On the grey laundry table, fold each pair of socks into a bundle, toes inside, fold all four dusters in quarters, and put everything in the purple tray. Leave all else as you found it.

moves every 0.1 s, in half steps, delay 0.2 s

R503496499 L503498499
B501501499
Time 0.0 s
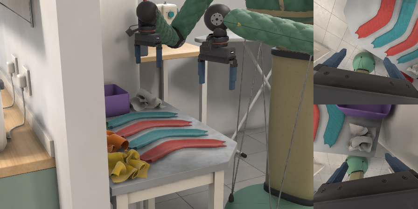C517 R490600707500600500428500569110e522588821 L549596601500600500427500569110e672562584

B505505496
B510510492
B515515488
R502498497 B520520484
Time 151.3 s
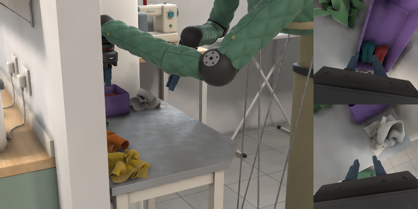C517 R512618679460591492480500598040e574573802 L451608661495599509450490586039e548573575

R495516515502480498500 L527502499495502503500
R491524525502478498500 L535506499495502503500
R490528529501478496500 L540508502496502501500
R488530528501476496500 L544508503494502501500e510508492
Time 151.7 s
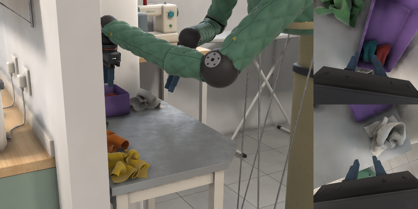C517 R510621682462592489471499596040e572569805 L454609661494600507451491586039e549574574

R486532530501476496500 L549508502494502501500
R488532530503476496500 L551510500496502501500
R489528526503476496500 L551510502496502501500
R492522519501478496500 L549510502494504501500
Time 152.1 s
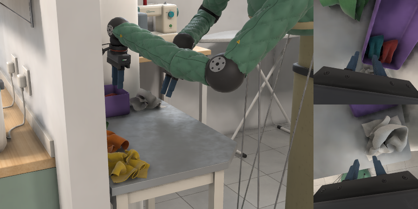C517 R507628688467593484455500589040e566557813 L463612662493600503452494587039e553577571

R494516517501480496500 L549510502494504501500
R498506508500486498500 L545508501496502501500
L540506502495502503500
L533504500493502503500
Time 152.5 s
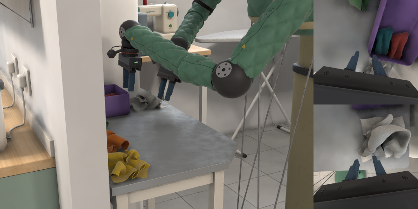C517 R505633692472594480442500581040e559548818 L473614663492600499454497589039e558580568

L525504499494502501500
R502498500
L506498499
hold
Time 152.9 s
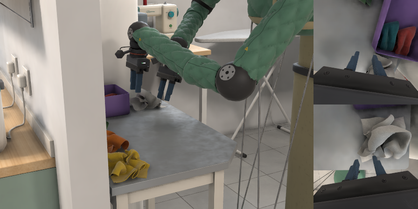C517 R505633692472594479440500580040e558547818 L479616663490599495455500590039e560582567

hold
R503506496
R499514496
R497520493
R497520493
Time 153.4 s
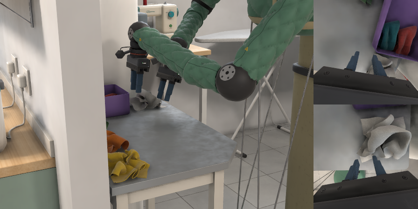C517 R505634692472594479441500580040e558547818 L479616663491599495455500590039e561582567

R497518495
R498512498
R500504498
R502500498
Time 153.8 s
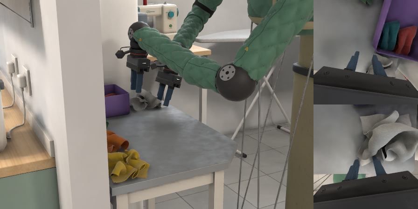C517 R504638691472594480441500580040e559551816 L479616663491599495455500589039e561582567

R502498498500500500490
R502498498500500500490
R502498500500500500490
hold
